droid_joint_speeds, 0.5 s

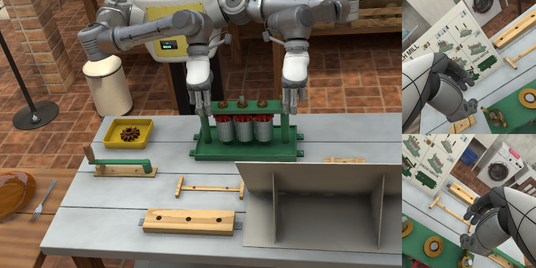R joints 102 17 -60 74 -119 96 -105, 620 162 198, 0 1 -100, 100 -5 0, 30, tips 16 36 132, 26 82 135, 7 82 135, -11 44 71. L joints 58 85 -38 115 77 -75 42, 634 405 200, 0 0 -100, -100 7 0, 28, tips 17 -38 131, 26 -82 136, 7 -82 135, -11 -43 72. Torso joints 560. Camera 1724 373 1006, -76 -17 -63, -10 98 -14

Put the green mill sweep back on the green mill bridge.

[-0.13, 0.34, -0.01, 0.28, 0.05, -0.05, -0.07, 0.56, -0.003, -0.016, 0.001, 0.000, 0.000, 0.000, 0.000, 0.000, 0.000, 0.000, 0.000, 0.000, 0.00, 0.18, 0.11, 0.19, 0.16, -0.05, 0.08, 0.56, -0.006, 0.035, 0.008, 0.000, 0.000, 0.000, 0.000, 0.000, 0.000, 0.000, 0.000, 0.000, 0.000]
